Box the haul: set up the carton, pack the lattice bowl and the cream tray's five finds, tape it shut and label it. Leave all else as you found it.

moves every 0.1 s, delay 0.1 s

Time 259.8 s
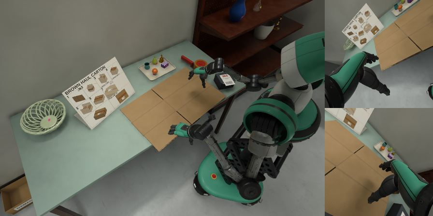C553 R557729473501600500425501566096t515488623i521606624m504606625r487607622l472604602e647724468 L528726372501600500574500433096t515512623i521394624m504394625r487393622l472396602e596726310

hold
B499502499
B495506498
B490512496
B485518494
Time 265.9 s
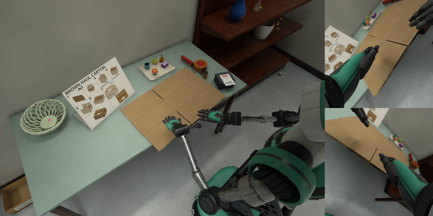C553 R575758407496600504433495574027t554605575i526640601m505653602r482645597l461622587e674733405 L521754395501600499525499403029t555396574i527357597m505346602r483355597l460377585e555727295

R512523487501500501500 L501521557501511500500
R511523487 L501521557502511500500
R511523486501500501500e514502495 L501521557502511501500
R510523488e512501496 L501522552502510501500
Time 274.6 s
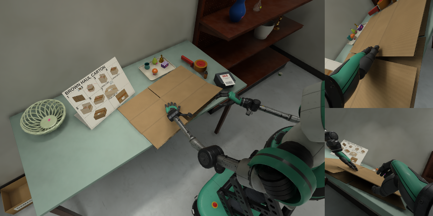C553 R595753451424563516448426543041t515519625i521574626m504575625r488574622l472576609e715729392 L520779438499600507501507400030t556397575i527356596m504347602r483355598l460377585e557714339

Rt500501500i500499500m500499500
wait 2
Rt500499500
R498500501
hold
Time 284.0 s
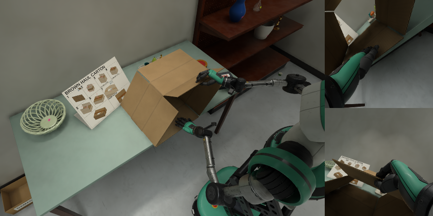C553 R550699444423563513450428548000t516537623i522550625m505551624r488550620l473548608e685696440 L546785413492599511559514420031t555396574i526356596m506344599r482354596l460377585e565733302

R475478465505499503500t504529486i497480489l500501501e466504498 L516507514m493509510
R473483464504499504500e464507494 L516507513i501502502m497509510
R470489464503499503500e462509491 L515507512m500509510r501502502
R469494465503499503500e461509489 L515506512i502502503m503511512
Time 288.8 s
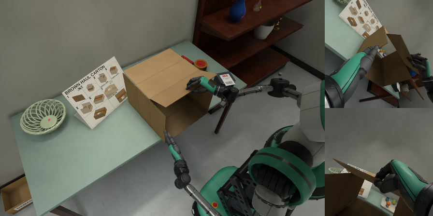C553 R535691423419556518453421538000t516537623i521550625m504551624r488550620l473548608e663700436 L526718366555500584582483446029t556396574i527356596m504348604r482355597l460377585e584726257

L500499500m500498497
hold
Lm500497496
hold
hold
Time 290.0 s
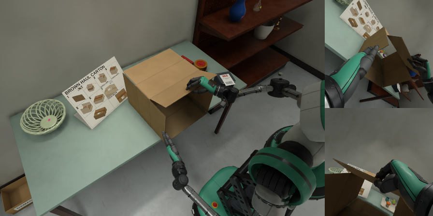C553 R535691423419556518453420538000t516537623i521550625m504551624r488550620l473548608e663700436 L525718367555500583582483446028t556396574i527356596m504349605r482355597l460377585e582726258

L503498537500501500500
L517499534500500500500
L526499533m500498497
L528499534m500498497
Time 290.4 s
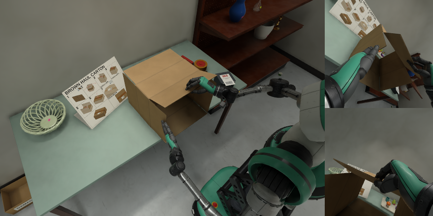C553 R534691423419556518453421538000t516537623i521550625m504551624r488550620l473548608e663700436 L525717382558500582580483443029t556396574i527356596m504348604r482355597l460377585e572728266

R500500499499499500500 L525499538m500498497
L520499541
L516499543m501499498
L509499544
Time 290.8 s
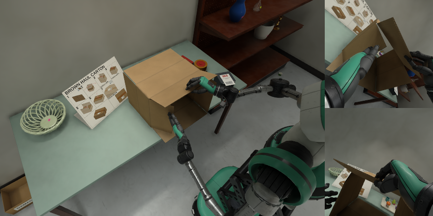C553 R535691423419556518453421538000t516537623i521550625m504551624r488550620l473548608e663701436 L535717396557500582581483444030t556396574i527356596m503346601r482355597l460377585e570729271

L503499545m502500498
L497499544m502501499
L491499543m502500498
L484499542m502500498
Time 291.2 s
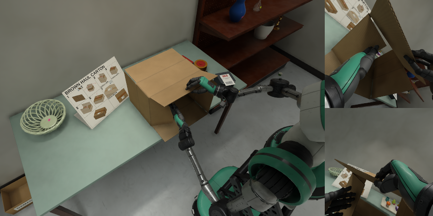C553 R534692423419556518453421538000t516537623i521550625m504551624r488549619l473548608e663701436 L536717415557500582581482444031t556396574i527356596m503344599r482355597l460377585e564732290

Ri498477487m500499500r500499500 L481498538m503501498
L486498524m503501499
hold
Lm503499500
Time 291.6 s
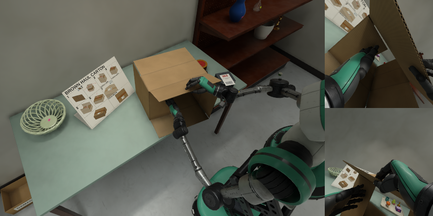C553 R534692424419556518453420539000t517537623i520551625m504551624r488548619l473548608e663701436 L530717427558500582580482443029t556396574i527356596m503348600r482355597l460377585e560731300

R501498496
Rt502530486
Lm504499500
hold
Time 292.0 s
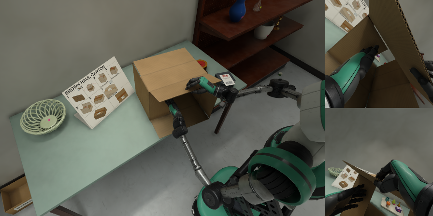C553 R534692423419556518453420539000t517537623i520551625m504551624r488548619l473548608e663701436 L530717427557500582581482444028t556396574i527356596m504348601r482355597l460377585e560731301

Re500506497 Lm504499500
Re500521488 Lm503499501
Re498534477 Lm503499500
R501499498e497539470 Lm503500501
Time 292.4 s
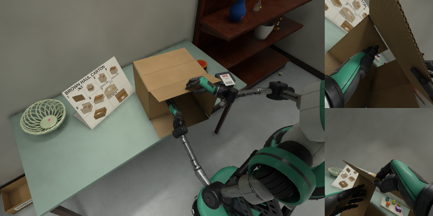C553 R534692423419556518453421539000t517538623i520551625m504551624r488549619l473548608e662708431 L530717427557500582581482444029t556396574i527356596m504348603r482355597l460377585e560731301

Re495538466 Lm503498499
R501500499e493536464
Re491533461 Lm503497497
Re490530458
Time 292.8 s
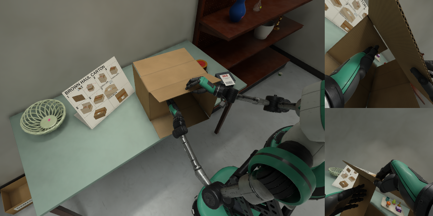C553 R534691423419556518453421538000t517538623i520551625m504551624r488549619l473548608e660722417 L530717427557500582581482444029t556396574i527356596m505347603r482355597l460377585e560731301

Re488525455 Lm502500500
R501500499e487521454
Rt501529486r500500501e488515460 Lm501501501
hold
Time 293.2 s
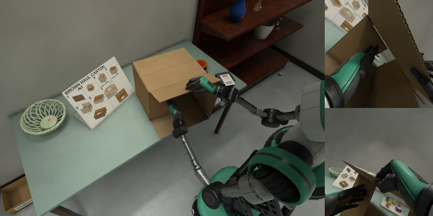C553 R534691423419556517453421538000t517538623i520551625m504551624r488549619l473548608e656729404 L530717427557500582581482444029t556396574i527356596m505348604r482355597l460377585e560731301

R501500500 Lm501497495
Rr500498499
hold
hold
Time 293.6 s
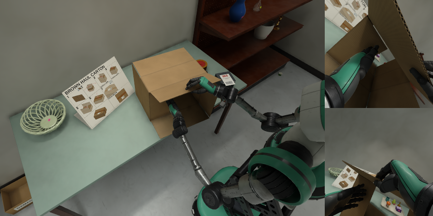C553 R534691423419556518453420538000t516538623i520551625m504552624r488550620l473548608e655731398 L530717427557500582581482444029t556396574i527356596m505347602r482355597l460377585e560731301

L501502486500508500500m501498498
R500499499500500499500t500522491i499481491m500499500 L502503472500515500500
Rt500508497i500493497r500499500 L501503462500518501500m500498498
Rt500499500i500501500m500501500r500501500 L500502462501517501500
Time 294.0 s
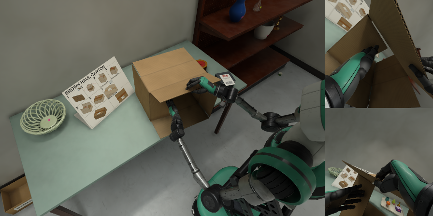C553 R534691423419556518453420538000t516537623i521551625m504552624r488549620l473548608e655732398 L531718421567500575573482434030t556396574i527356596m506345600r482355597l460377585e558730297

Ri499501500r500502500l500502500 L497501462501512500500m498499499
Rr500501500l500501500 L495501462500507500500
Rt500501500i500501500m500501500r500501500l500502500 L492501461500503500500m498501501
Rt500498499i500504500m500505500r500504500l500504500 L488500462499502499500m499502502
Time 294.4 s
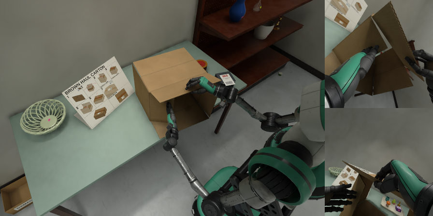C553 R534691423419557518453421538003t516534624i520553626m504553624r488551620l473550608e654731398 L529718405576501565564483425031t556396574i527356596m505344598r482355597l460377585e558729289

R501499498t500491500i500515500m500512501r500511500l499515501 L472499467495503496500m500502503
R502498497t500486500i500516500m500514501r500517501l499518501e502499504 L455498472491505493500
R504497495499500499500t500487500i501511500m500511501e503498507 L445503475489505490500
R508495493499501497500t500490500r500508501l500508500e503497510 L446510475488503490500m500501501
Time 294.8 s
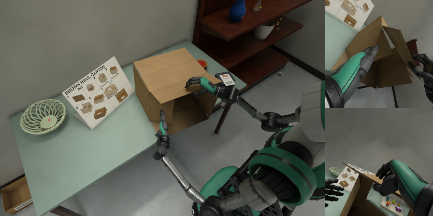C553 R535691421420557517452421539031t515521624i520568626m504567625r488567621l472567609e655731399 L514718391579500561558470424030t556396574i527356596m504346602r482355597l460377585e550722285

R514491488497502494500t500499500l500504500e503496512 L451518473488501491500
R520487484497502492500t500503501e502493516 L454524472489499492500
R522486483496502492500t500506501e500490519 L456528472489497492500
R523490483496502491500t500506500e500489521 L457528474489497492500
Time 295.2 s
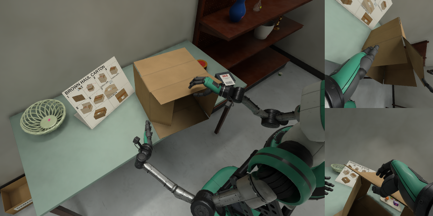C553 R541688417425563517447426542034t515520624i521569626m504569625r488569621l472571609e656730403 L497726382579499561554454429029t556396574i527356596m504347602r482355597l460377585e544716287

R527501488494503488500e505488525 L466522480492498494500
R533513495493504484500t500501500m500501500r500501500l500501500e510490521 L478514487495498497500
R539525501491506481500e514497512 L491507494497499499500
R544532504489507480500i500501500e515502504
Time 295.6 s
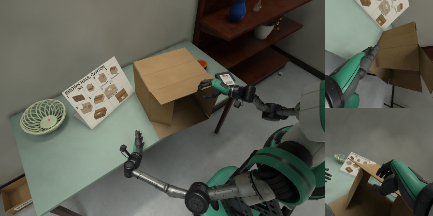C553 R553690413438577515438440550030t515524624i521569626m504569625r488570621l472572609e658726412 L485734375577500564552443436029t556396574i527356596m504347602r482355597l460377585e537710293

R545536505488507480500
R544537506486507481500t500499500i500502500m500501500r500501500l500501500
R542535509482507487500 L500500500
R542533512477509494500t500498500i500502500m500502500r500502500l500502500
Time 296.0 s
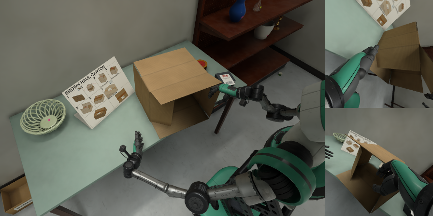C553 R571704415460592505432466565032t515524624i521571626m504570625r488571621l472572609e665728412 L485734374577500563552443437029t556396574i527356596m504347602r482355597l460377585e537710294

R542532515472510502500t500498500m500502500r500502500l500502500
R541530516468511508500t500498500i500502500m500502500r500502500l500502500
R540529516466512511500t500497500i500502500m500502500r500502500l500503500
R540528516465513513500r500502500
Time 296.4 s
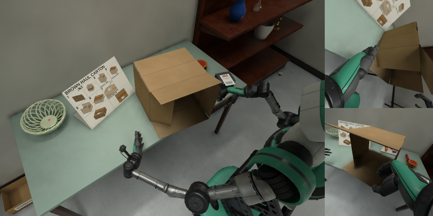C553 R588716419455585475443494582036t515522624i521573626m504573625r488573622l473575609e682735402 L485734374577500563552443437029t556396574i527356596m504347602r482355597l460377585e537710294

R541527518467513513500t500496500i500503500m500503500r500503500l500503500
R543525522469511513500t500498500i500502500m500502500r500502500
R546522526473509512500t500495500i500505500m500505500r500505500l500504500
R548519530476508512500t500498500i500502500m500502500r500502500l500502500e526494477
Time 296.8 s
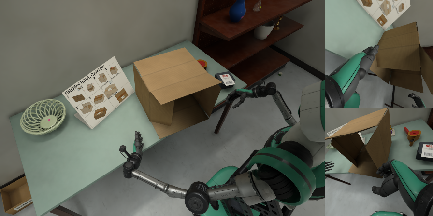C553 R603725426435558451455523586043t515518624i521576626m504575625r488576622l473578609e697738381 L485734374577500563552443437029t556396574i527356596m504347602r482355597l460377585e537710294

R550517532478508512500t500494500i500506500m500506500r500506500l500506500e524492487
R551515534478507512500t500498500i500501500m500502500r500502500l500502500e516494493
R551514534479506512500t500493500i500506500m500506500r500506500l500506500e505498497
R550514533479506512500t500498500i500502500m500501500r500501500l500501500
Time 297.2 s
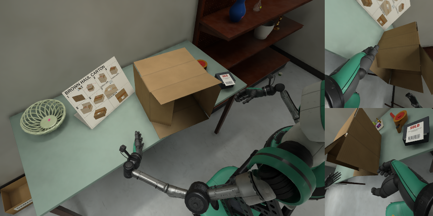C553 R625732441421526444458544579053t515513625i521581626m504581625r488582622l473584610e706735374 L485734374577500564552443437029t556396574i527356596m504347602r482355597l460377585e537709294

R550515533480506512500t500494500i500507500m500506500r500506500l500506499
R547514531481506511500t500495500m500506500r500506500l501502500
R531509520487504507500m500505500r500505500
R513503508l500501500
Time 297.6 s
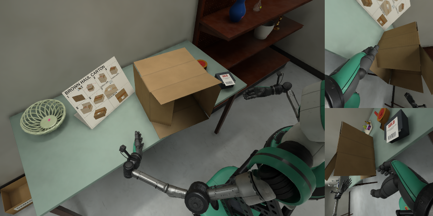C553 R642736452415502447457557571065t515507625i521587626m504587625r487588622l473589609e707735376 L485734374577500564552443437029t556396574i527356596m504347602r482355597l460377585e537709294

Rl499502499
hold
hold
Lt504502501i499501501
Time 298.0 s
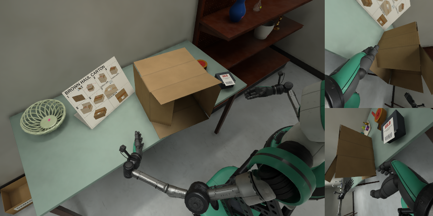C553 R643736453415500447457558570067t515506625i521587626m504588625r487588622l473587610e707735378 L485734374577500563552443437029t556396574i527356596m504347602r482355597l460377585e537709294

Lt524521509i498504504m500503502r500501501
Lt529554525i496509507m500507503r502503502l502499500
Lt508585538i495508507m500517506r504509505l505500501
Lt465601531i496509506m500517503r504509504l508499500
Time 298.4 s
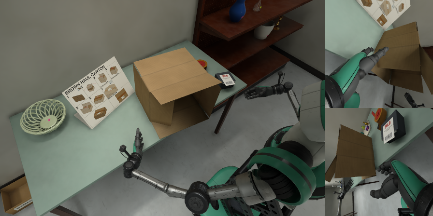C553 R643736453415500447457558570067t515506625i521587626m504588625r487588622l473587610e707735378 L485734374577500563552443437057t582430592i524363602m504353606r484357600l461376584e537709294

Lt433588508m500510501r503509503l507498498
R500500500 Lt445554494m500505500r501506502l504498498
Lt471525489m500503500
Lt491509493
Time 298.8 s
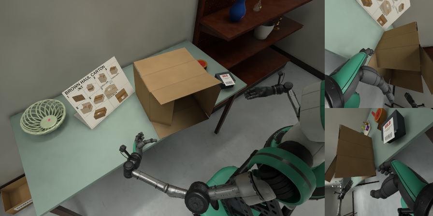C553 R643736453415500447457558570067t515506625i521587626m504588625r487588622l473587610e707735378 L485734374577500563552443437096t520531611i521370607m504368608r487369604l468375583e537710294

Lt497504496
Lt498501497 B503502499
B508506498
B516511496
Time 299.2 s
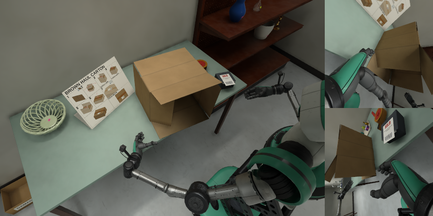C553 R642736453415500448457558570067t515506625i521587626m504588625r487588622l473587610e706735378 L484734375577500563552443436096t515536606i521370607m505370608r487369605l469375583e535709294

B523516494
B530520492
B535524491
B540527490
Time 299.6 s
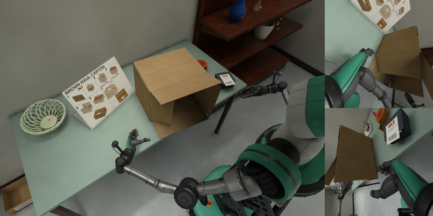C553 R633736456414500449459558570067t515506625i521587626m504588625r487588622l473587610e698735379 L474734380578500562551443436096t515536606i521370607m505370608r487369605l469375583e526710298

B543529488
B546531488
B547532487
B547532488
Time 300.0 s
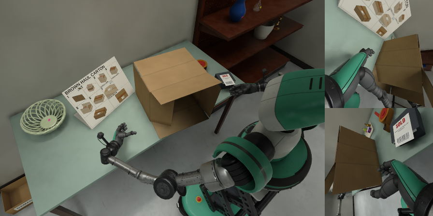C553 R617736461412500452461558572067t515506625i521587626m504588625r487588622l473587610e680735382 L455734391580500560549443434096t515536606i521370607m505370608r487369605l469375583e506709307

B546531487
B544530489
B541528489
B537525491
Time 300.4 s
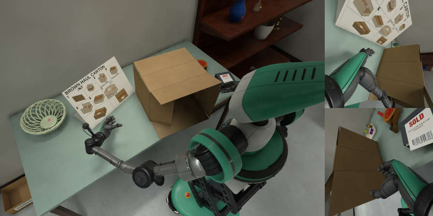C553 R600736467411500455463558573067t515506625i521587626m504588625r487588622l473587610e660735387 L436734403582500557547443432096t515536606i521370607m505370608r487369605l469375583e483709317

B531521491
B525517493
B518512495
B511507498
